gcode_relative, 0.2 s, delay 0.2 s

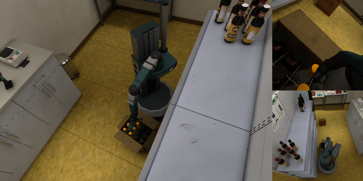R 241 -433 305, -6 15 -99, 35 -92 -16, 43, tips 15 18 125, 21 76 125, 4 76 125. Base. Camera 900 -599 2104, -49 21 -85, 53 84 -10

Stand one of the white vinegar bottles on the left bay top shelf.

G91 G1 X-0.7 Y-0.3 Z-0.3 A0.1 B-0.1 C0.1 S43.1
